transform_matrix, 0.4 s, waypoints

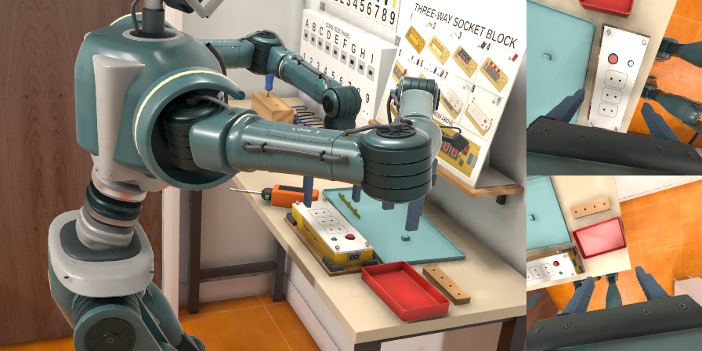R 412 -228 198, 0 0 -100, -1 -100 0, 73. L 411 33 108, 0 0 -100, -100 0 0, 100. Base. Camera -215 -1203 732, 33 86 -39, 94 -33 6
right matrix: 1.000 -0.007 0.003 0.412 -0.007 -1.000 0.004 -0.228 0.003 -0.004 -1.000 0.198; gripper: 0.073
left matrix: 0.003 -1.000 0.004 0.411 -1.000 -0.003 0.003 0.033 -0.003 -0.004 -1.000 0.108; gripper: 0.100
base: 0.000 0.000 0.000

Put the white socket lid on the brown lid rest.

right matrix: 1.000 -0.012 0.004 0.412 -0.012 -1.000 0.004 -0.228 0.004 -0.004 -1.000 0.198
left matrix: 0.001 -1.000 0.008 0.411 -1.000 -0.001 0.000 0.033 0.000 -0.008 -1.000 0.100
